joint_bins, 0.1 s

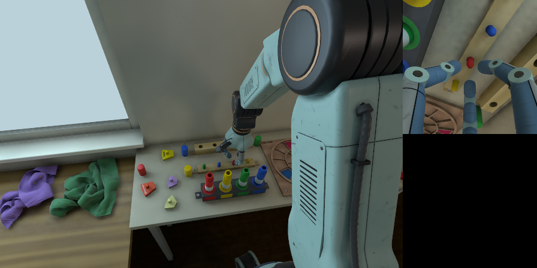R joints 20 17 120 6 35 -5, 362 -140 63, -1 1 -100, 94 -34 -1, 26, tips 0 -22 147, 18 10 147, -18 10 146. Torso joints 234. Base. Camera 44 173 661, 59 -32 -74, -47 -88 0

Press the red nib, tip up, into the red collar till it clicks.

128 131 128 128 125 128 47 128 128 128 128 128 128 128 128 128 128 128 128 128
